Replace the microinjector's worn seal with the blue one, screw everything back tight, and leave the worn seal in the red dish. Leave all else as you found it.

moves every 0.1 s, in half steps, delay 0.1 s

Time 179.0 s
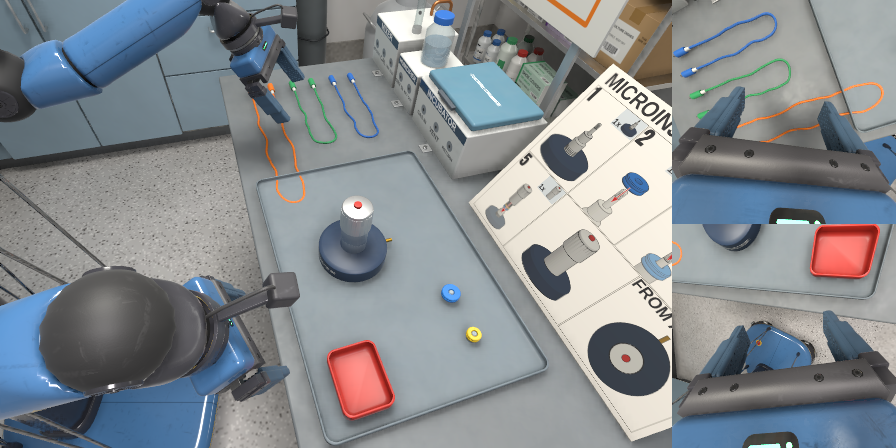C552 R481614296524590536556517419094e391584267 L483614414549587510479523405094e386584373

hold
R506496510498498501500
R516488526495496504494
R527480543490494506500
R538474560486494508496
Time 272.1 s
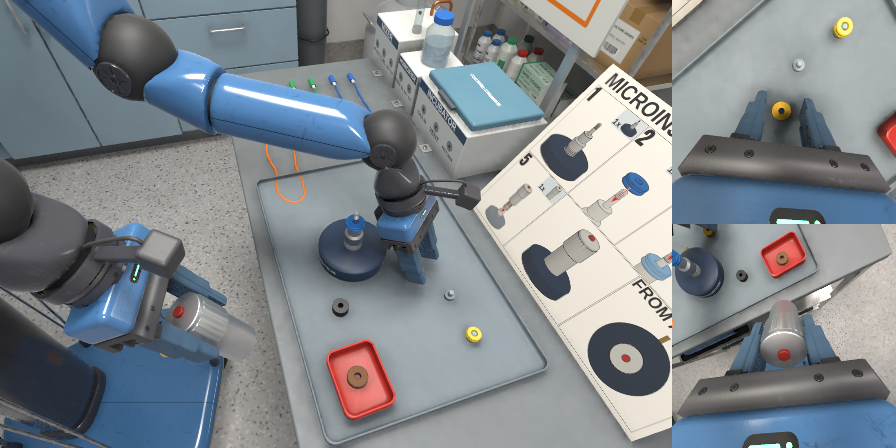C552 R472601293551586502503500400046e375583260 L540635334536591478449500414043e442566363

L498514501
hold
hold
L500498500500500500460
L500498500500500500460
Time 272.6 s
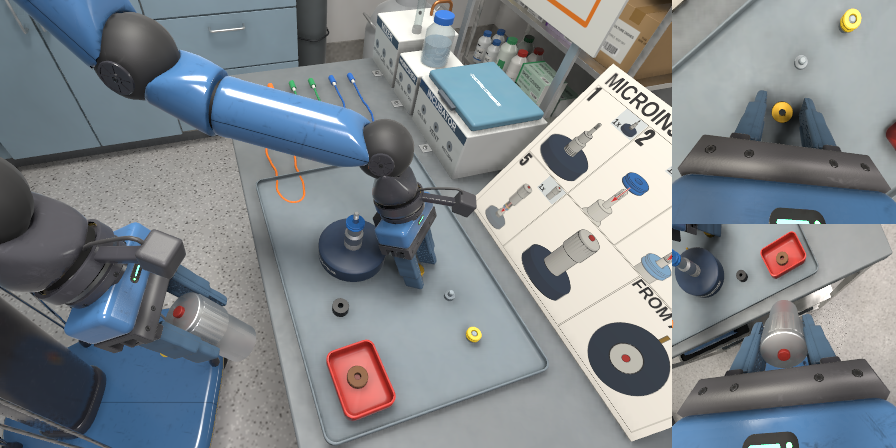C552 R472601293551586502503500400046e375583260 L540637334536591478449500414043e443566363

L500498500500500500460
hold
L498500501500500500467
hold
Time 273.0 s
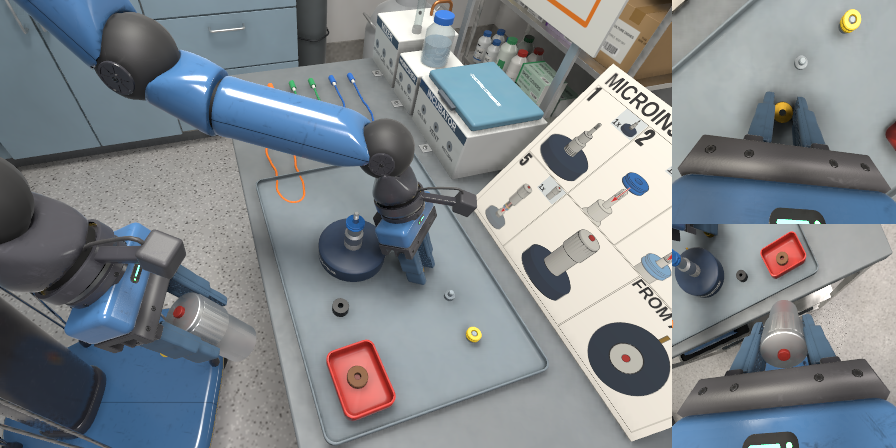C552 R472601293551586502503500400046e375583260 L540637334536591478449500414026e443566363

hold
L500500500
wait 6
L502500499
hold
hold
L498474501
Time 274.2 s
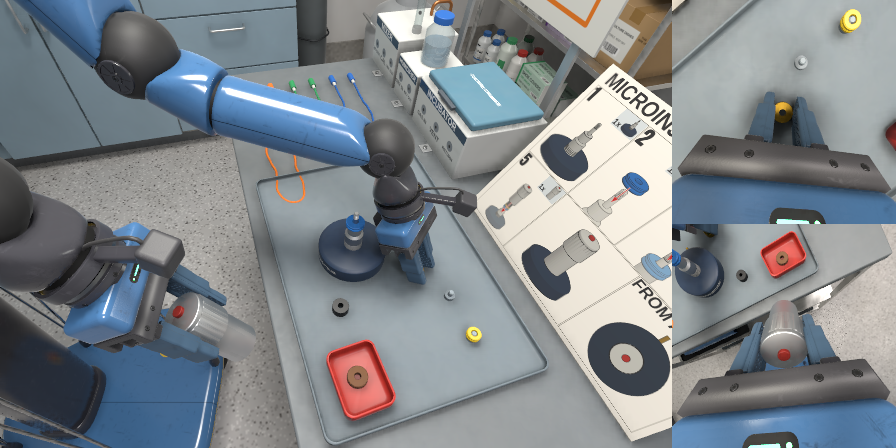C552 R472601293551586502503500400046e375583260 L540637334536591478449500414025e443566363

L494446502
L484422504
L473408508
L466408511
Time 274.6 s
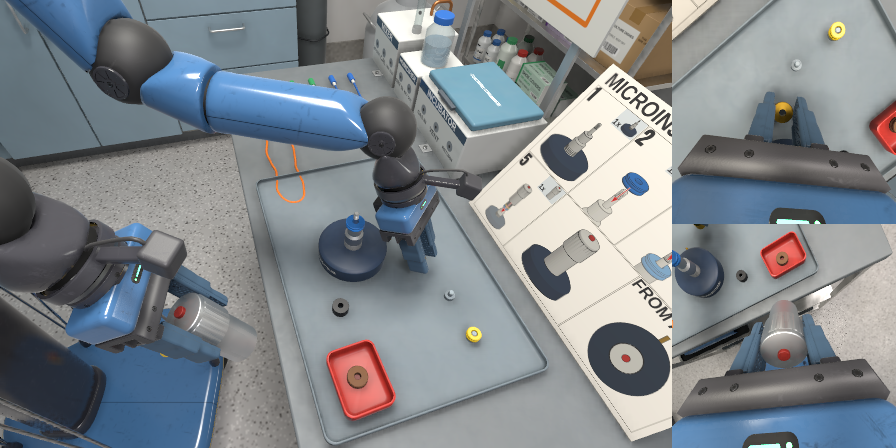C552 R472601293551586502503500400046e375583260 L539627334537590478449500414025e439568364

L458416514
L445436519
L433458521
L429480523501498502500
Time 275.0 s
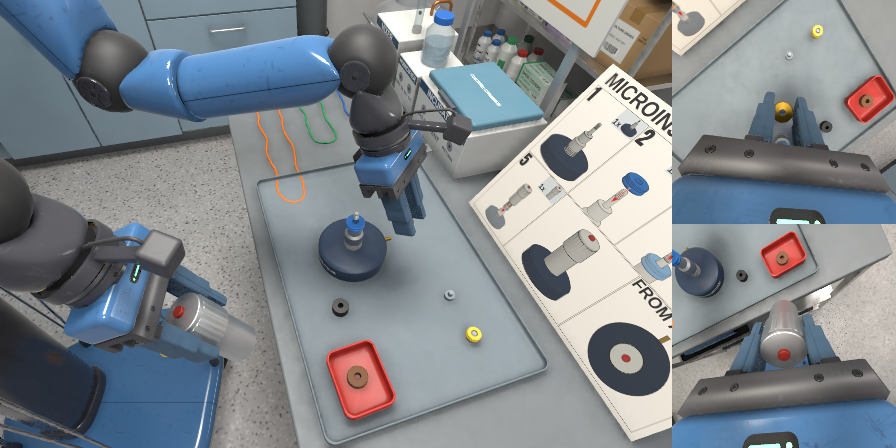C552 R472601293551586502503500400046e375583260 L529609337537590478449500414025e431573366

L435496521
L454512513
L475522507
L491516504
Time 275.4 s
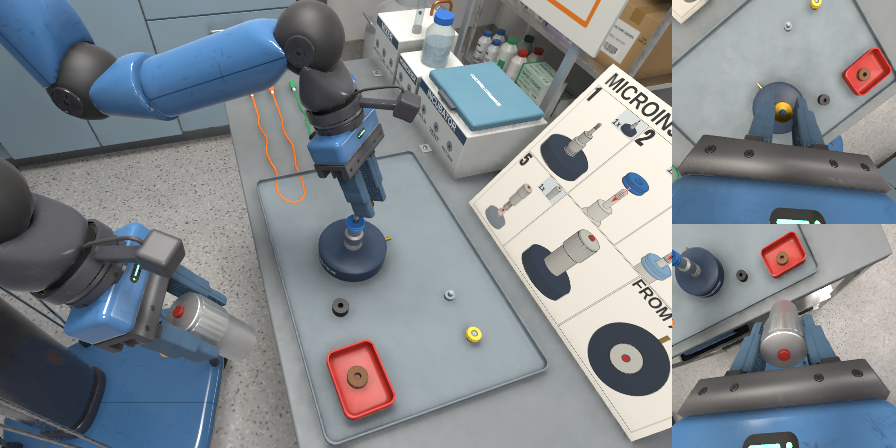C552 R472601293551586502503500400046e375583260 L516607342537591479450500413025e420579369

hold
L500500500
hold
hold
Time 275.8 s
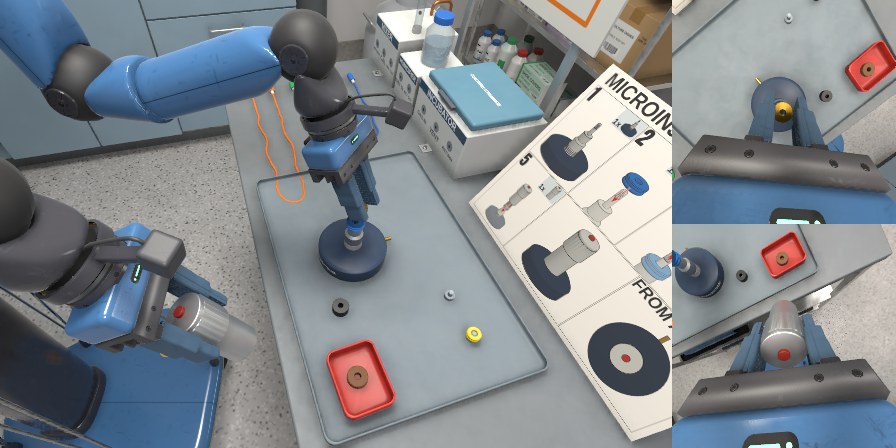C552 R472601293551586502503500400046e375583260 L515609342536591479450500414025e418579369

hold
L498498501
L498498501
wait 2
L498504501
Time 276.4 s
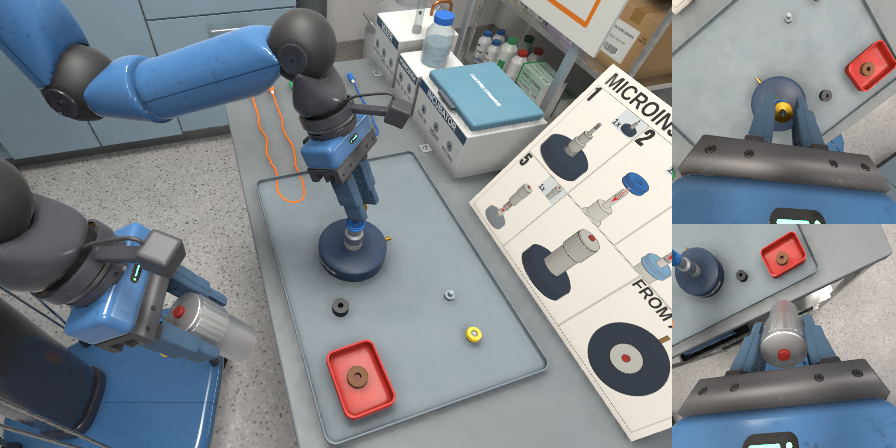C552 R472601293551586502503500400046e375583260 L515609342536591479450500414025e418579369

L498508501
L498516501
L498522501
L498524501
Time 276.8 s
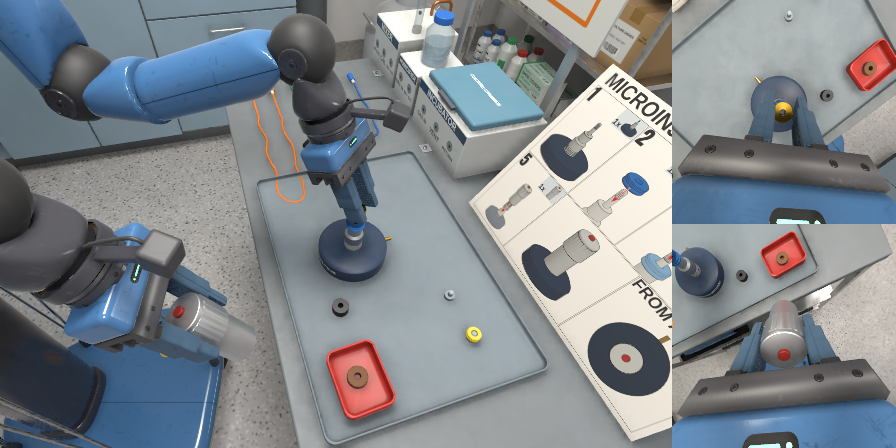C552 R472601293551586502503500400046e375583260 L514611342536591479450500414025e417580369

L500522500
L500514500
hold
hold
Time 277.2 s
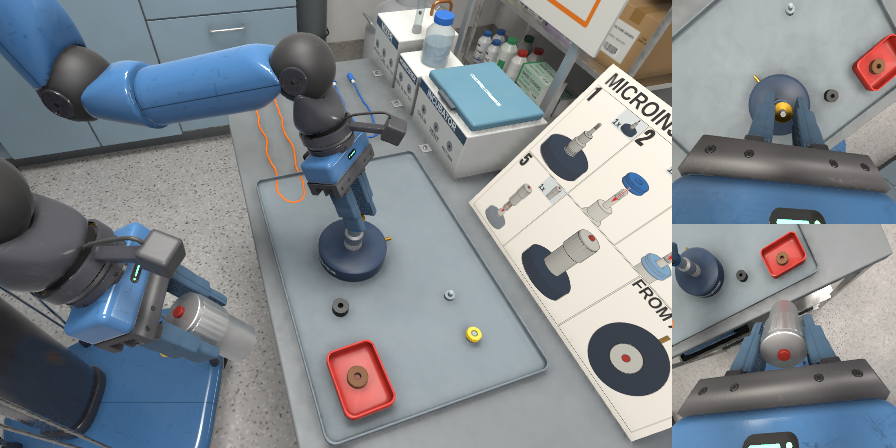C552 R472601293551586502503500400046e375583260 L514616342537591479450500414025e416580370

L498502501500500500513
hold
hold
hold
hold
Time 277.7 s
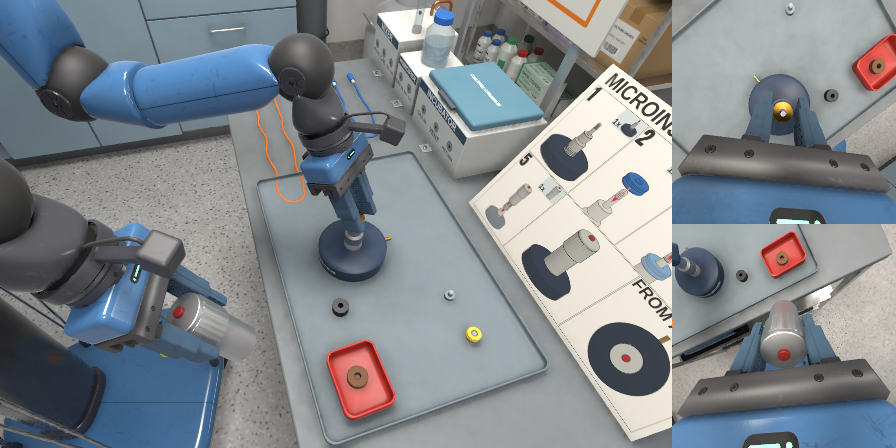C552 R472601293551586502503500400046e375583260 L514616342537591479450500414037e416580370

hold
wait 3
L500478500
L499458498
L499454492501502504500
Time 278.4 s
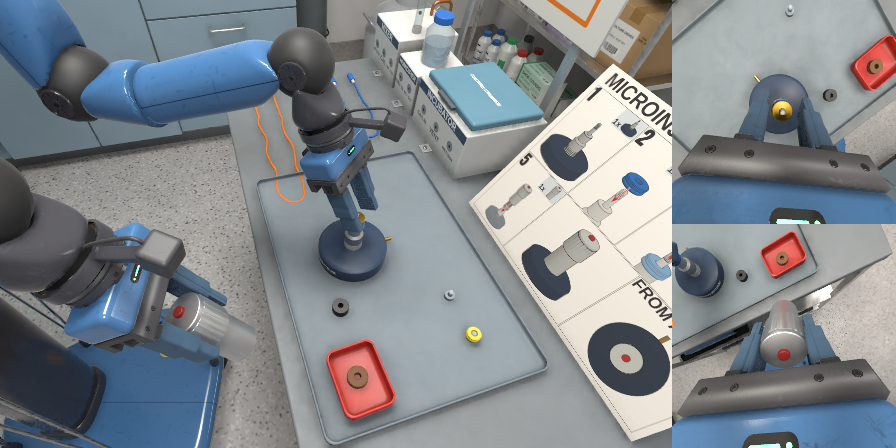C552 R472601293551586502503500400046e375583260 L514613342537590479450500413038e416580370

L495464482505504509500
L491482465509506514500
L485498450512508521503
L484510442516510526500
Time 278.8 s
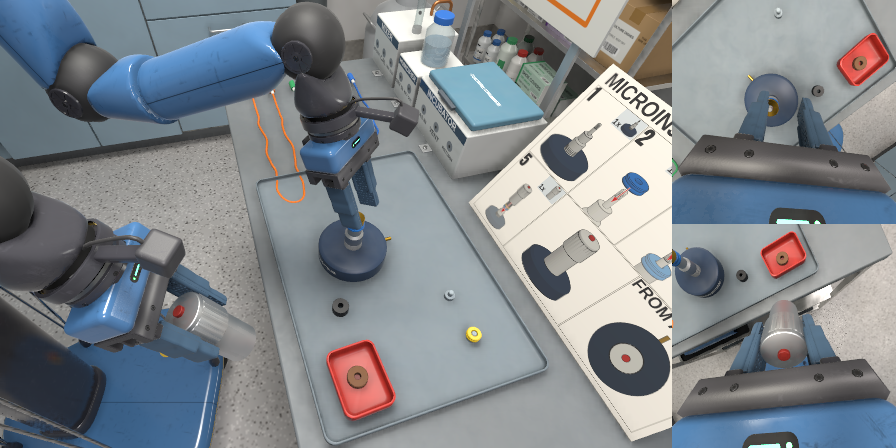C552 R472601293551586502503500400046e375583260 L513607337529594482447500415038e422578367

L483522438516512526500
L482542443516512524500
L484558448515510522500
L488570457513508517500
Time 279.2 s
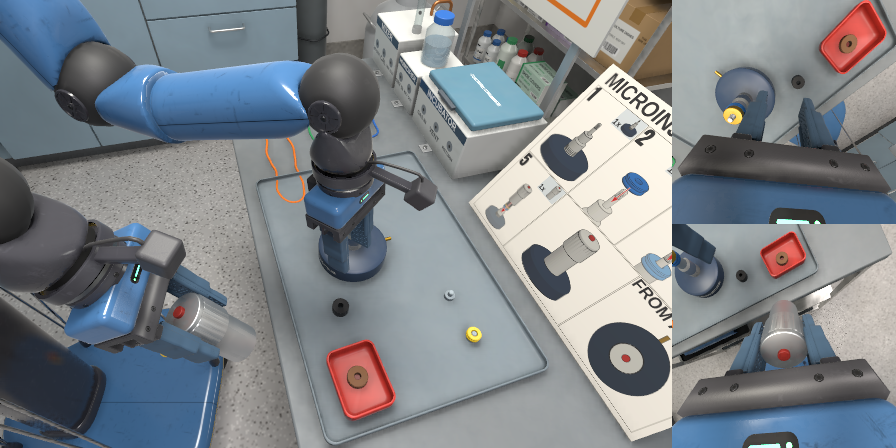C552 R472601293551586502503500400046e375583260 L509614324509599493440500420041e430573358

L490576469509506514500
L493566481505504509500
L497548493
L499526498
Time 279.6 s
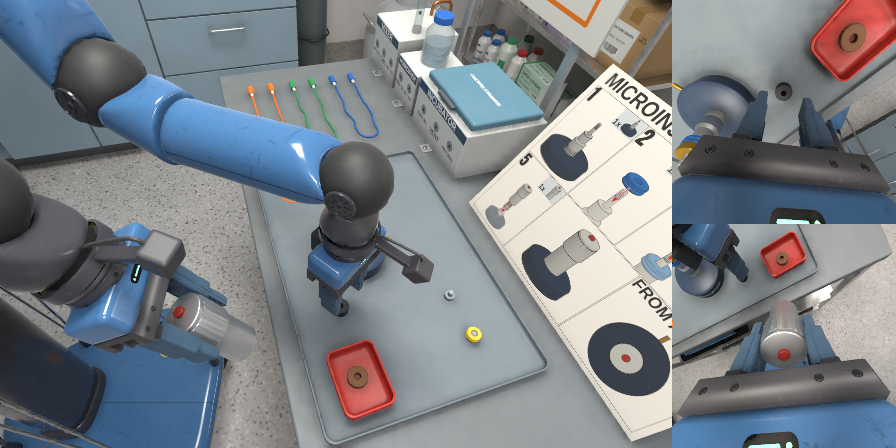C552 R472601293551586502503500400046e375583260 L507630318499600500437500423041e435568353

hold
hold
hold
L498514501
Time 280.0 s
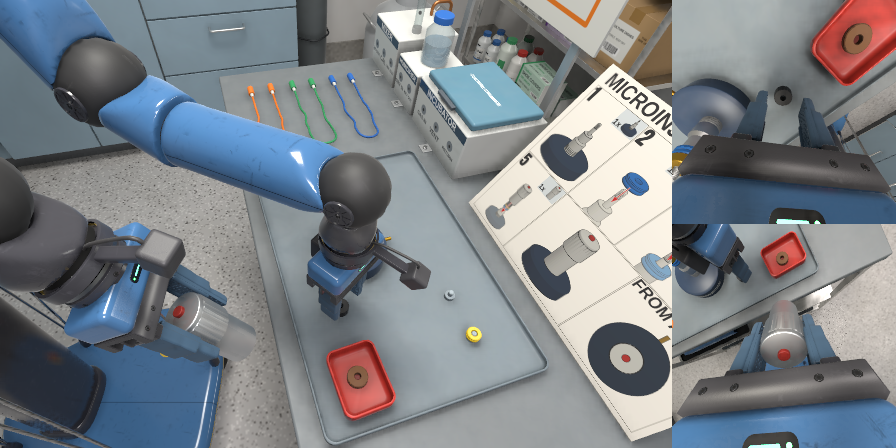C552 R472601293551586502503500400046e375583260 L507632318500600500437500423041e435568352

L499530503
L499532503
L500526500
L500514500
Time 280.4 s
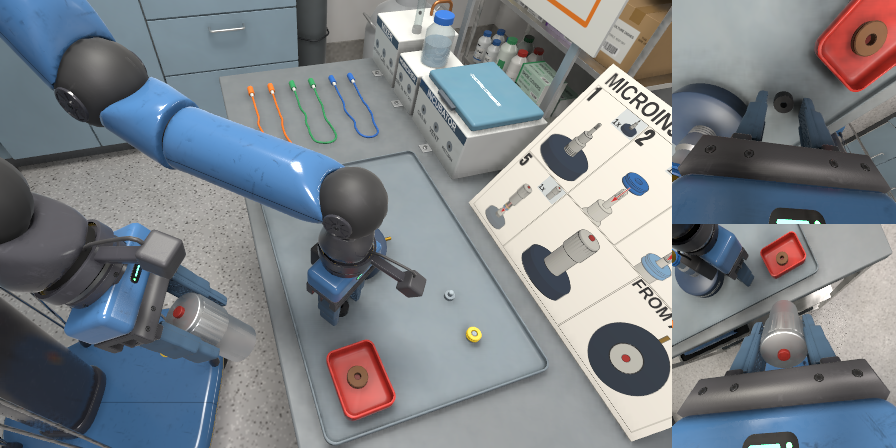C552 R472601293551586502503500400046e375583260 L507637318500600500437500423041e436568352

hold
hold
L498500501500500500460
hold
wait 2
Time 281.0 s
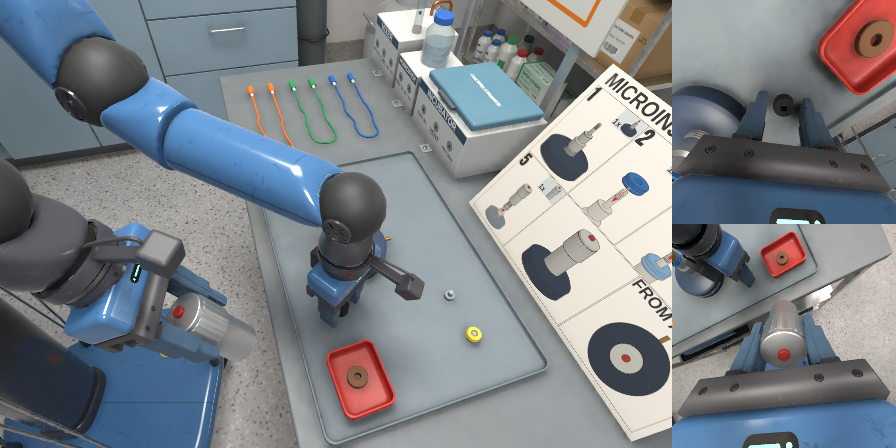C552 R472601293551586502503500400046e375583260 L507639318500600500437500423041e436568352

hold
hold
hold
hold
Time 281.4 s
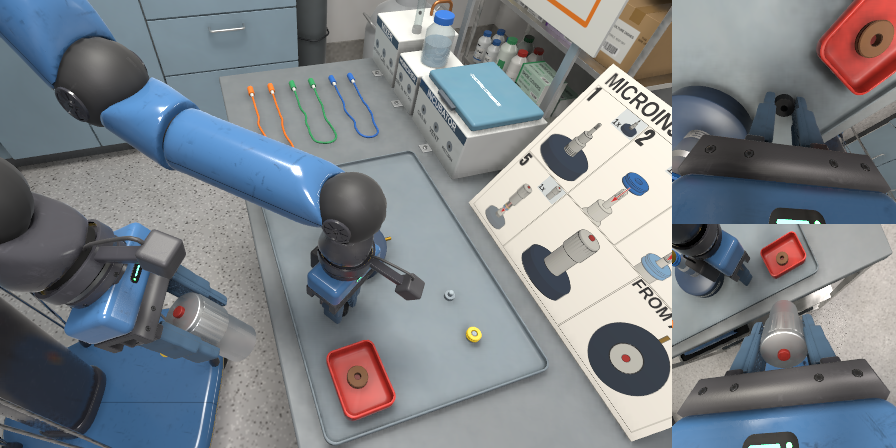C552 R472601293551586502503500400046e375583260 L507639318500600500437500423024e436568352

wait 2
L501472502500498500500
L502442506
L501418515500496500500
L503406525500494500500
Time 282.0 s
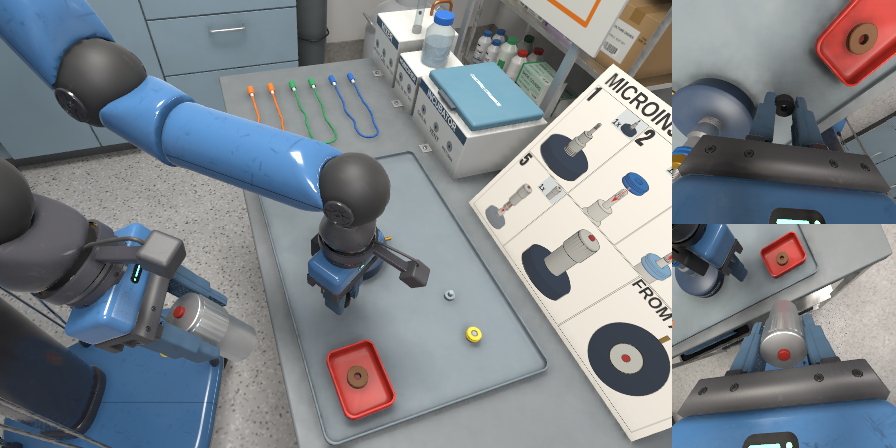C552 R472601293551586502503500400046e375583260 L507632318500600499437500422024e435569353

L507406534501492502500
L508414542503488501500
L509434557503484501500
L511458569501482502500
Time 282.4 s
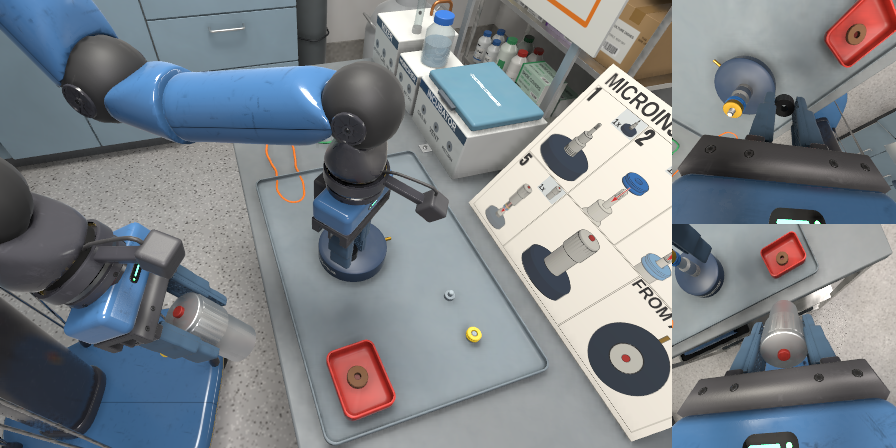C552 R472601293551586502503500400046e375583260 L509611327501600500444500417024e436569356

L513480572500482500500
L511496567500482500500
L507514547500488500500
L505524524500494500500
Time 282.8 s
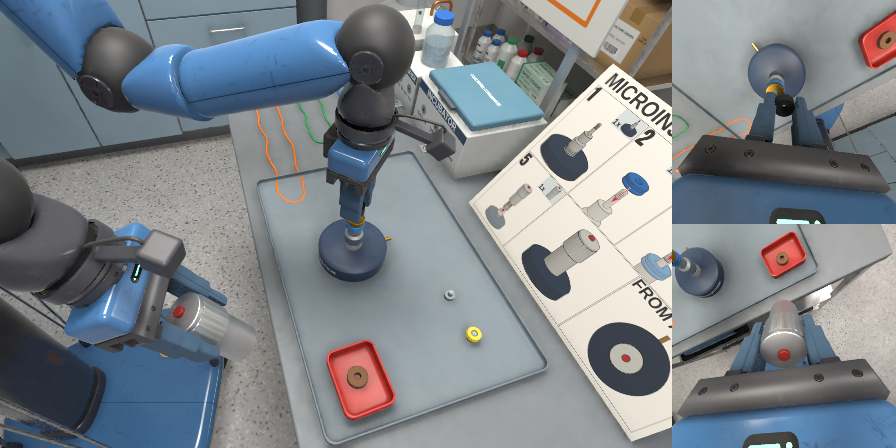C552 R472601293551586502503500400046e375583260 L512607342500600499455500410024e437570361

L501518508
hold
hold
hold
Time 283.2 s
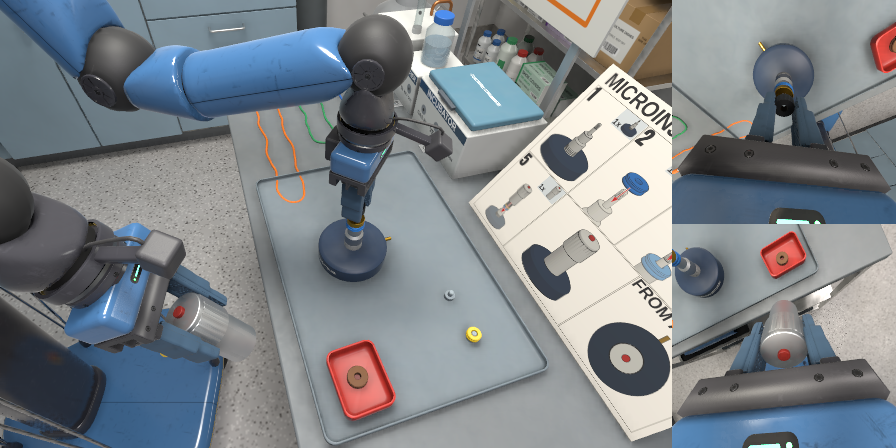C552 R472601293551586502503500400046e375583260 L512611344500600500457500410024e436570363

L501504502
L501508502
L500514500
L499518498
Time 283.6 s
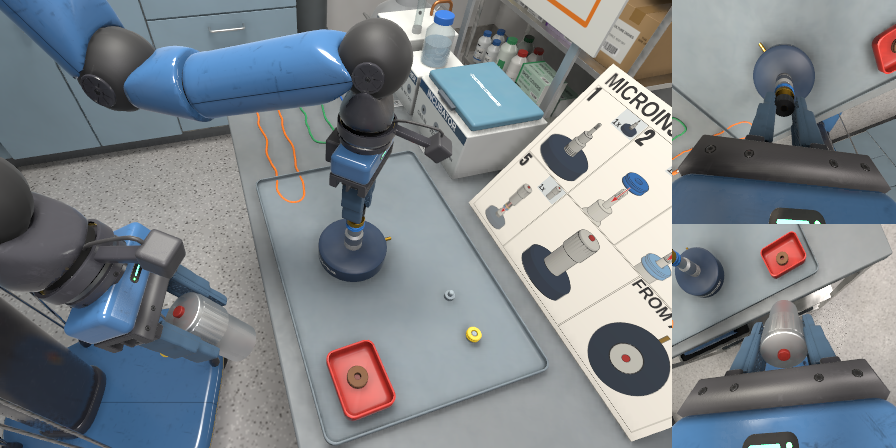C552 R472601293551586502503500400046e375583260 L512612344500600500457500410024e436570363

L499512498
hold
hold
L498502501500542500500
L498502501500586500500
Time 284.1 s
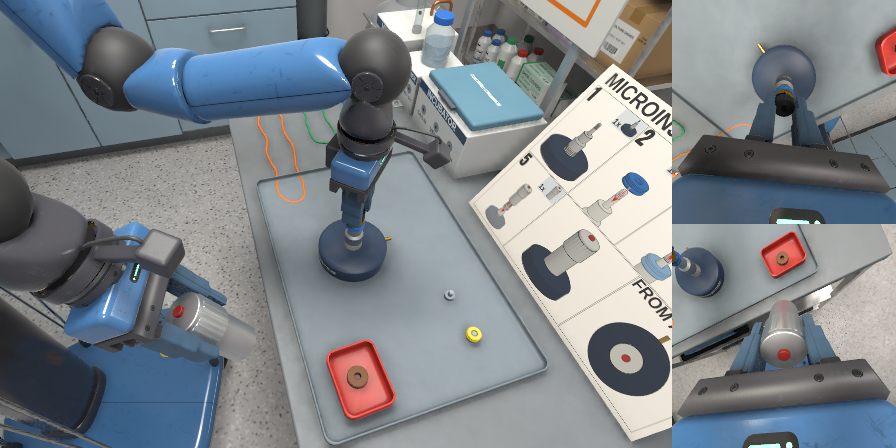C552 R472601293551586502503500400046e375583260 L512614344500600500457500410024e436570363

L498502501500602500500
L497502499500604500500
L497502499500602500500
L497502499500602500500
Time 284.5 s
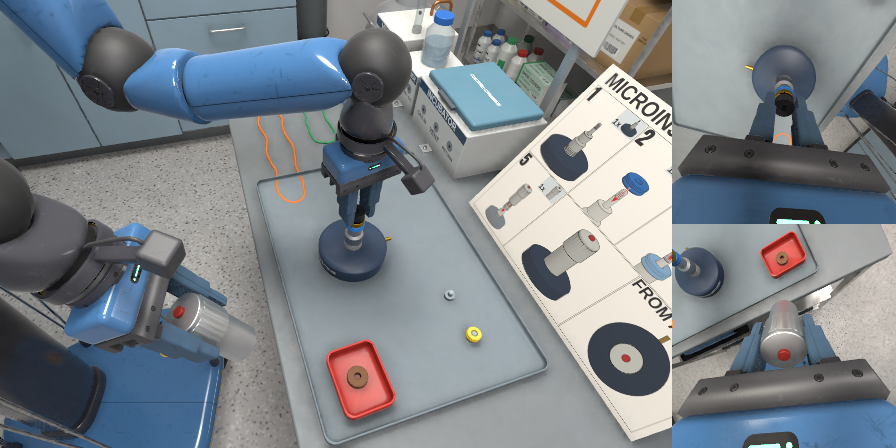C552 R472601293551586502503500400046e375583260 L512614344500600500413500451024e436570363

L497502499500604500500
L497502499500604500500
L497502499500602500500
L497502499500604500500
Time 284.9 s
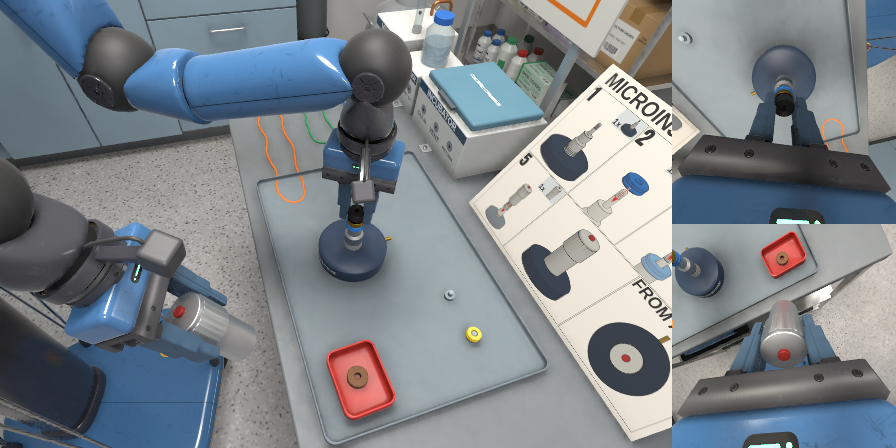C552 R472601293551586502503500400046e375583260 L512614344500600500407500536024e436570363

L497502499500604500500
L497502499500604500500
L497502499500604500500
L497502499500602500500
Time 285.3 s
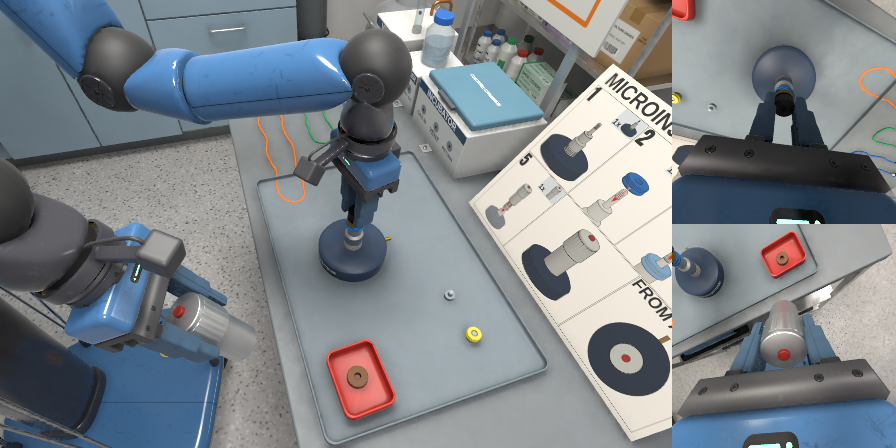C552 R472601293551586502503500400046e375583260 L512614344500600500451500587024e436570363

L497502499500602500500
L497502499498602501500
L496502501498604501500
L496502501500604500500
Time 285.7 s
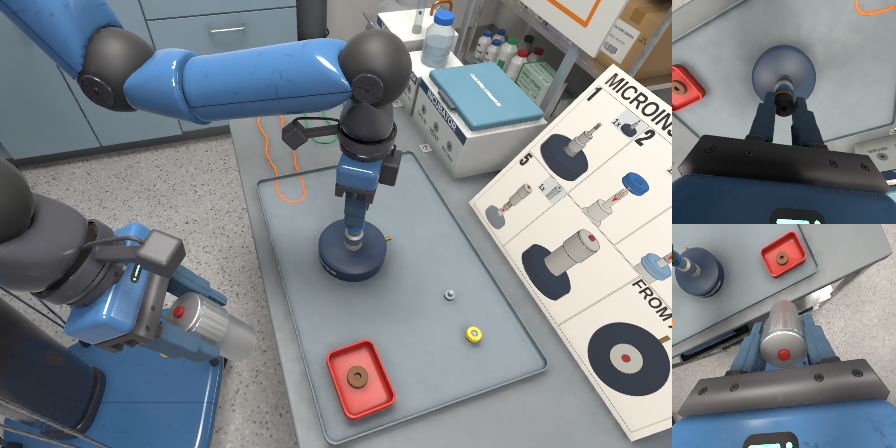C552 R472601293551586502503500400046e375583260 L512614344500600500535500594024e436570363

L498502501501604502500
L498502501501604502500
L498502501500602500500
L498502501500602500500
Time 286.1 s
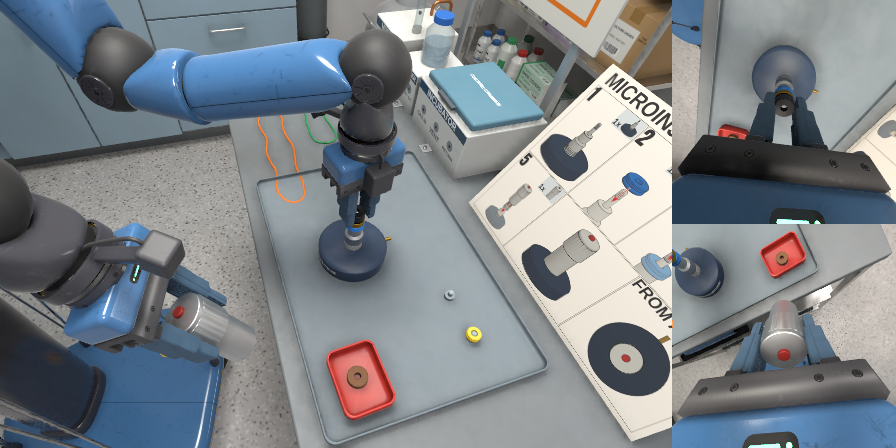C552 R472601293551586502503500400046e375583260 L512614344500600500591500541024e436570363

L498502501500602500500
L498502501500602500500
L498502501500602500500
L498502501500602500500
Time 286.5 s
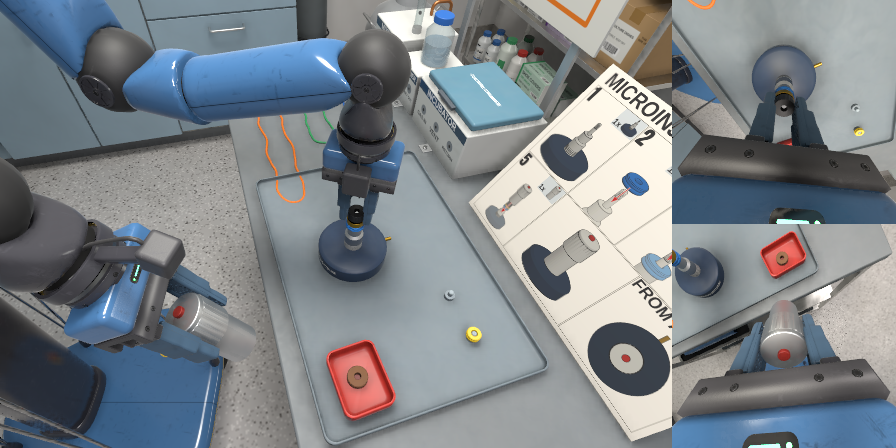C552 R472601293551586502503500400046e375583260 L512614344500600500594500465024e436570363

L498502501500602500500
L498502501500602500500
L498502501500602500500
L498502501500596500510
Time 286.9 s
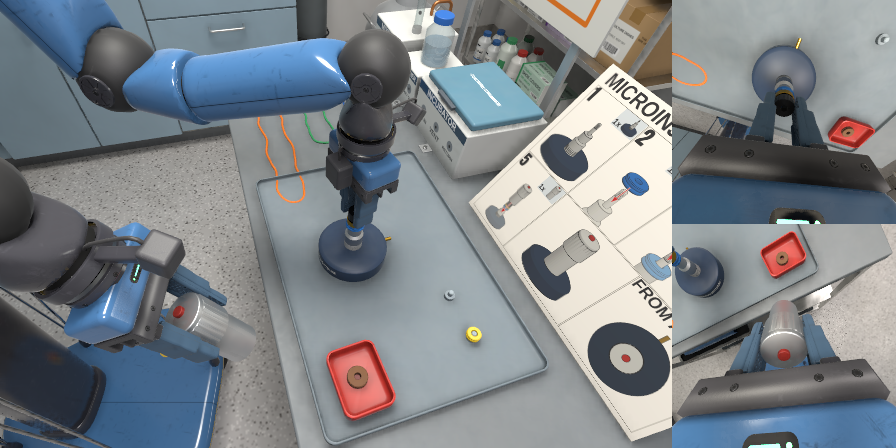C552 R472601293551586502503500400046e375583260 L512614344500600500542500409024e436570363

L498502501500560500508
hold
hold
L500500500500492500500
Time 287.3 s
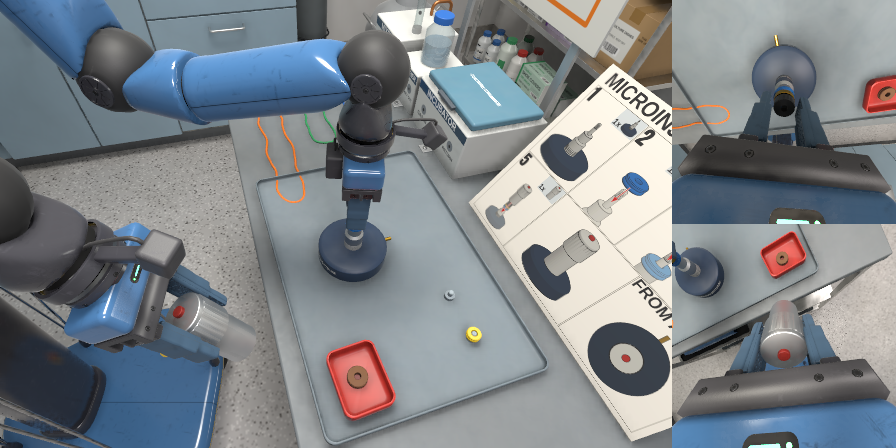C552 R472601293551586502503500400046e375583260 L512614344500600500497500400033e436571363

L500498500500454500500
L500498500500412500500
L500498500500394500500
L500498500500392500500
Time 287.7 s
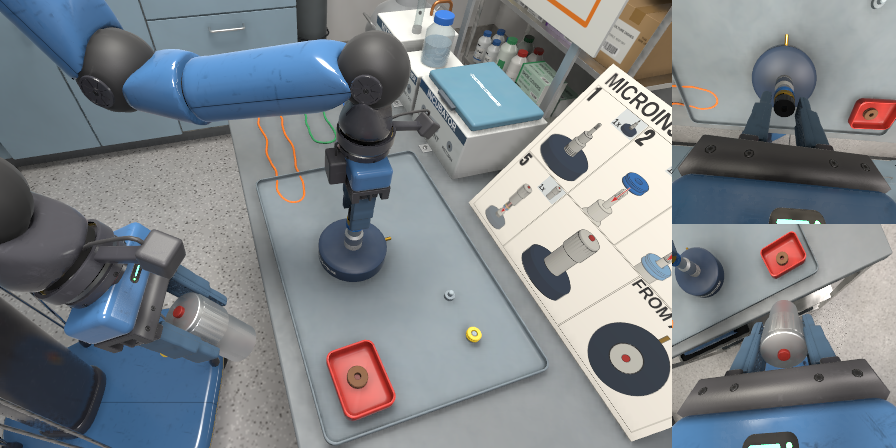C552 R472601293551586502503500400046e375583260 L512615344500600500532500405032e436571363

L500498500500392500500
L500500500500390500500
L500500500500390500500
L498498501500392500500
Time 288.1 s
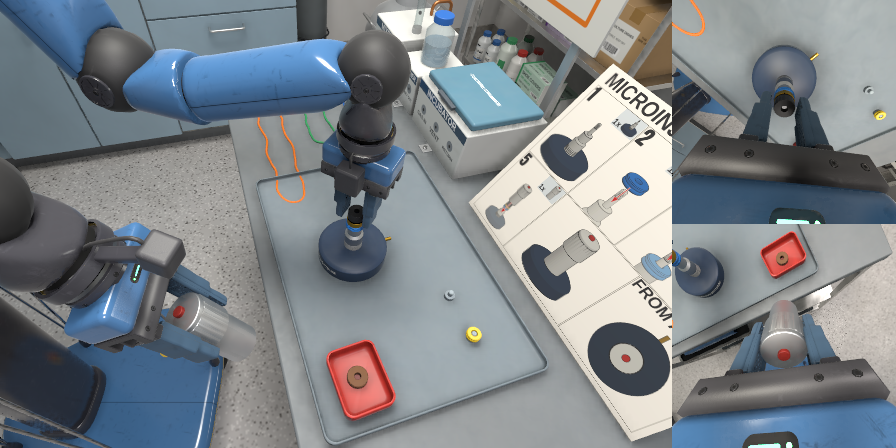C552 R472601293551586502503500400046e375583260 L512614344500600500592500460032e436570363

L498498501500392500500
L500500500501390502500
L500500500501390502500
L500498500500392500500
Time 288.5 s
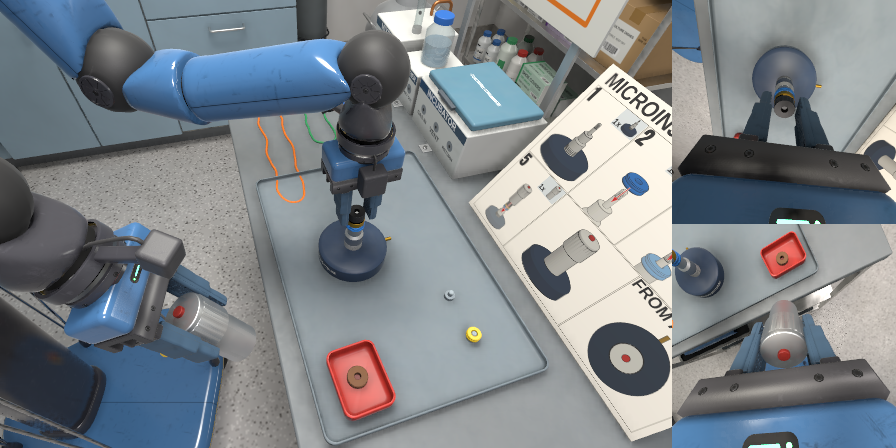C552 R472601293551586502503500400046e375583260 L512614344500600500591500542032e436570363

L500498500500392500500
L500500500500392500500
L498500501500392500500
L498500501500392500500
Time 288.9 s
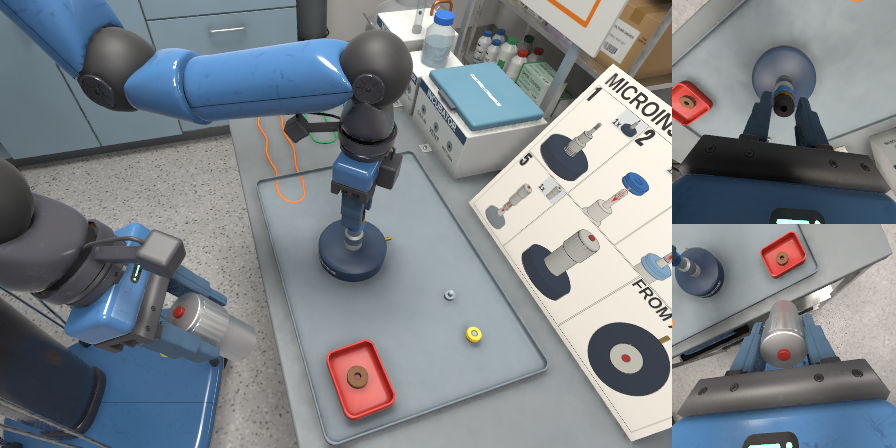C552 R472601293551586502503500400046e375583260 L512614344500600500530500595032e436570363

L500498500500390500500
L500498500500390500500
L500498500500392500500
L500500500500392500500
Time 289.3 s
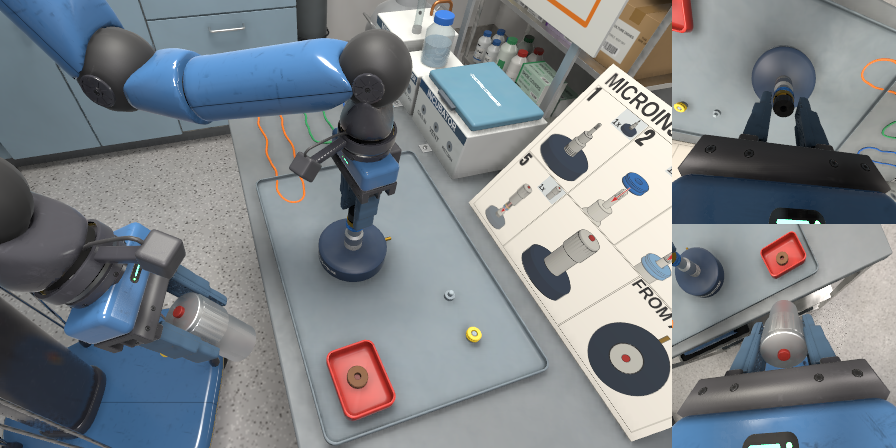C552 R472601293551586502503500400046e375583260 L512614344500600500459500591032e436570363

L500500500500390500500
L499498498500390500500
L497498499500392500500
L498498501502392499500
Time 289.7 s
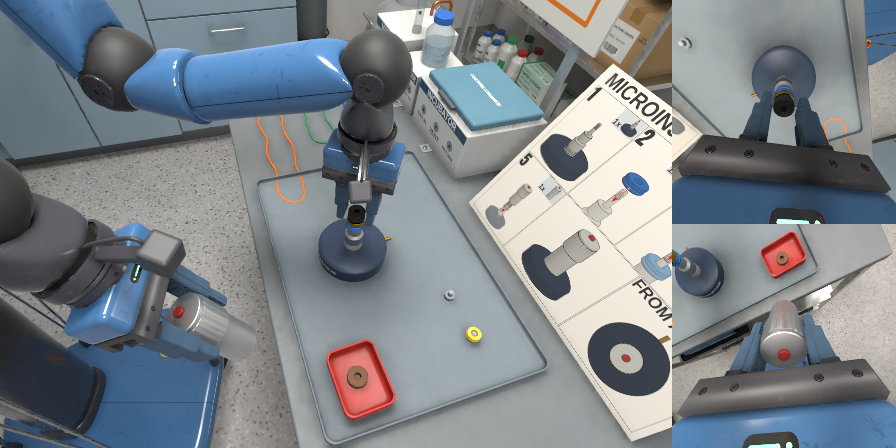C552 R472601293551586502503500400046e375583260 L512614344500600500402500520032e436570363

L500500500502390499500
L500498500500392500500
L500498500500392500500
L500500500500398500500
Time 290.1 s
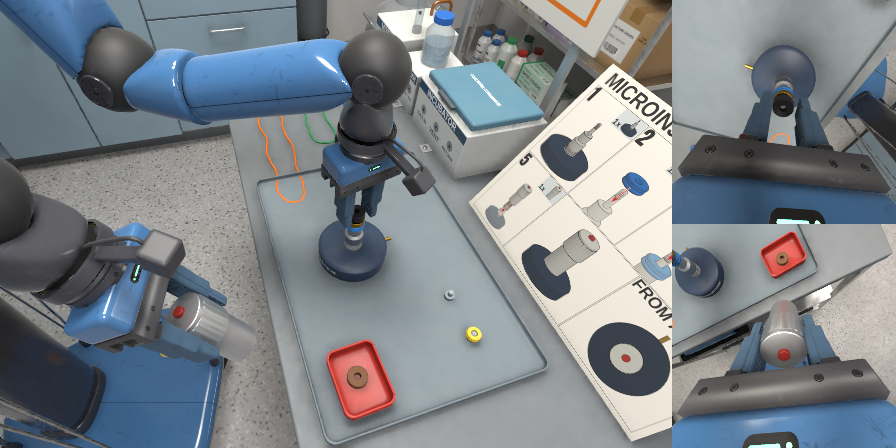C552 R472601293551586502503500400046e375583260 L512614344500600500414500449032e436570363

L500500500500436500500
hold
hold
hold
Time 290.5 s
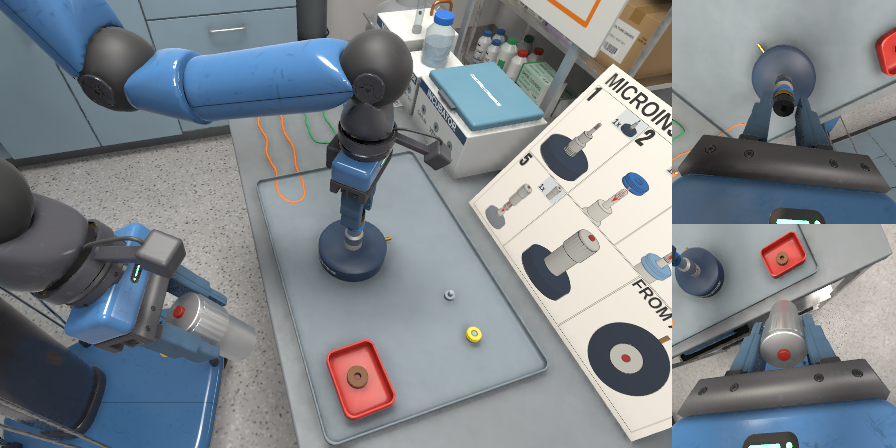C552 R472601293551586502503500400046e375583260 L512614344500600500457500410032e436570363

L500500500500500500468
hold
hold
L498498501
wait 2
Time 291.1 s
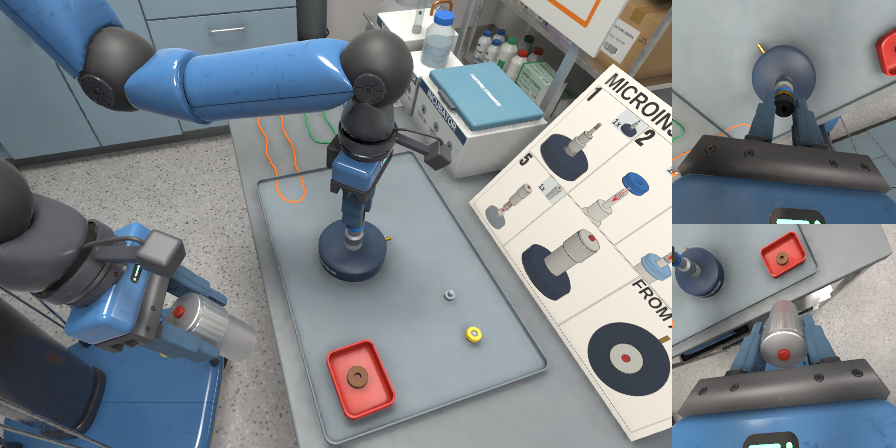C552 R472601293551586502503500400046e375583260 L512614344500600500457500410025e436570363

hold
hold
L498498501500546500500
L498498501500594500500
L498498501500608500500
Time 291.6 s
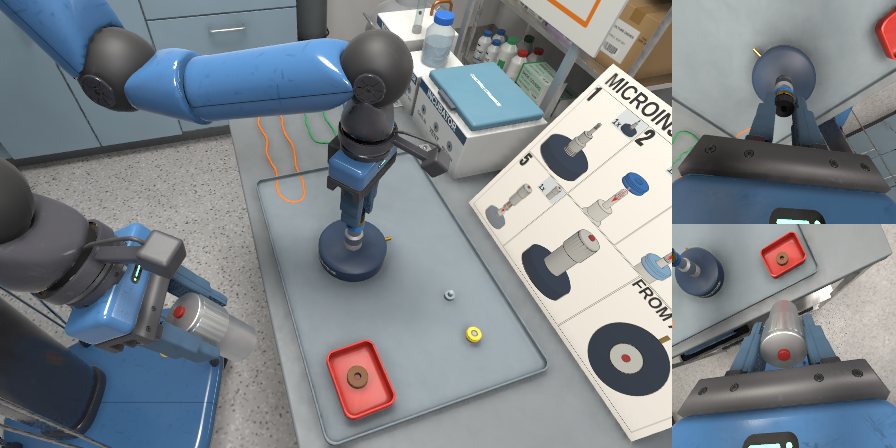C552 R472601293551586502503500400046e375583260 L512614344500600500436500423024e436570363

L498498501500608500500
L498498501500608500500
L498498501500608500500
L498498501498608501500
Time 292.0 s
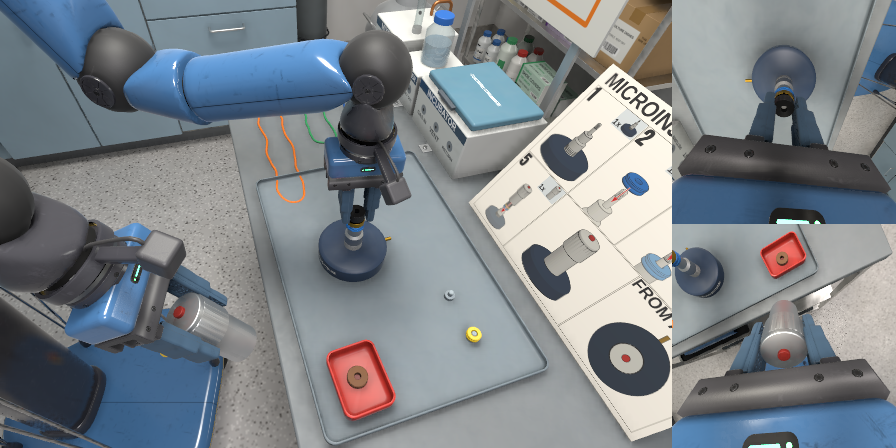C552 R472601293551586502503500400046e375583260 L512614344500600500400500496024e436570363

L498498501498610501500
L500498500500610500500
L500498500500608500500
L500498500500608500500
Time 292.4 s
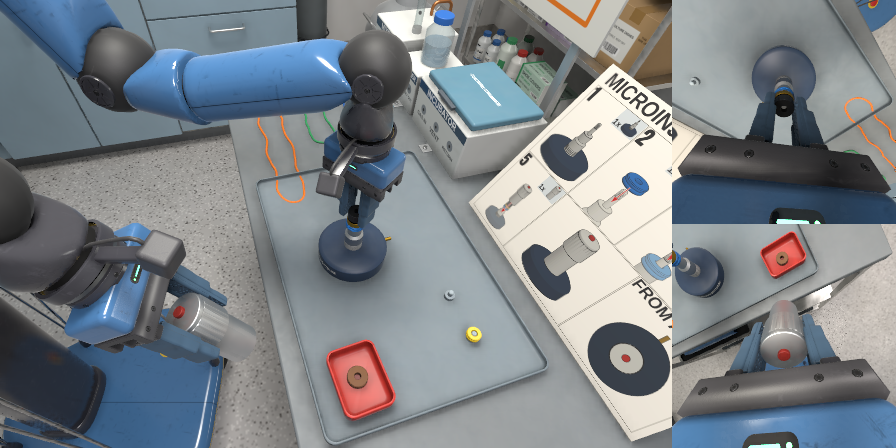C552 R472601293551586502503500400046e375583260 L512614344500600500430500572024e436570363

L500498500500608500500
L500498500500610500500
L500498500500610500500
L500498500500610500500
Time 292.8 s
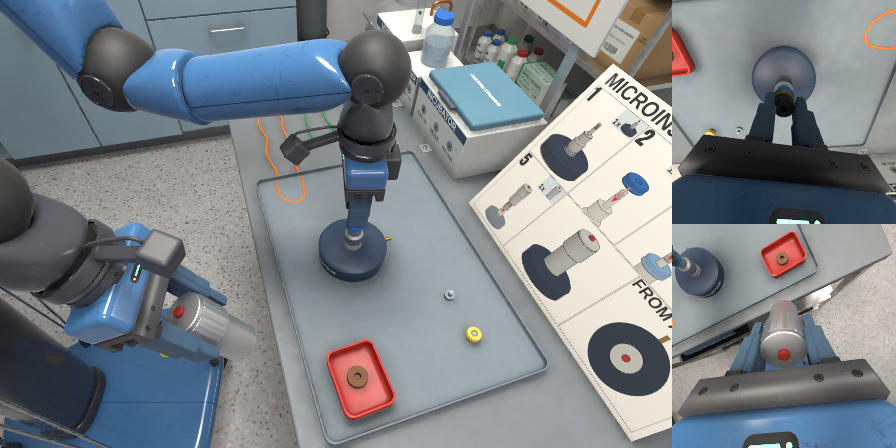C552 R472601293551586502503500400046e375583260 L512614344500600500506500600024e436570363

L500498500500610500500
L500498500500608500500
L500498500500608500500
L500498500500610500500
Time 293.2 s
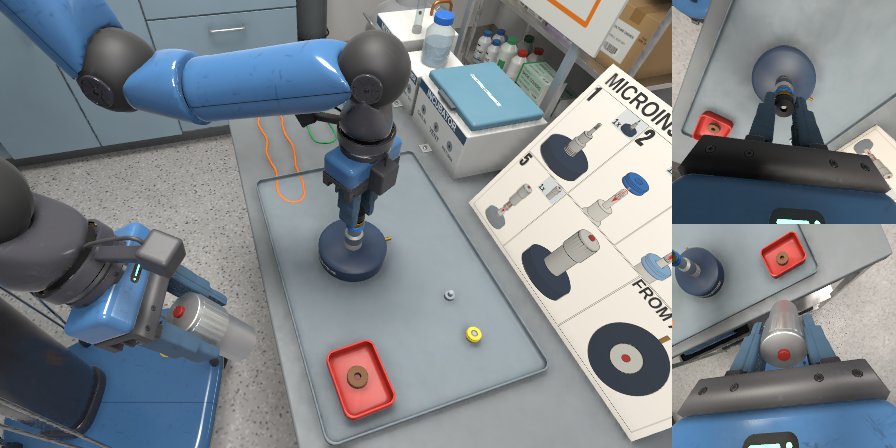C552 R472601293551586502503500400046e375583260 L512614344500600500571500570024e436570363

L499498498500610500500
L499498498500610500500
L499498498500610500500
L499498498500608500500
